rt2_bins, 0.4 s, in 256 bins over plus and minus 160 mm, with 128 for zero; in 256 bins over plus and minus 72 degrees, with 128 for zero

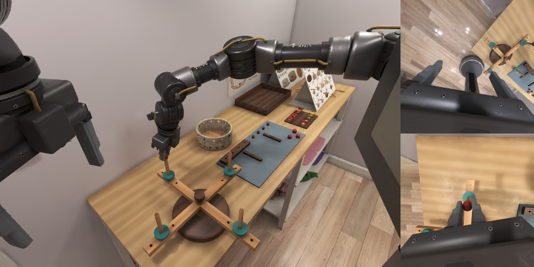R 698 -202 1016, 26 -5 -97, -19 -98 0, 21. L 588 236 1352, 0 0 -100, 0 -100 0, 110. Camera 367 357 1552, 25 -78 -58, -96 -28 -5

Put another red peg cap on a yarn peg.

0 128 128 130 128 128 128 174 128 128 128 128 128 128 0
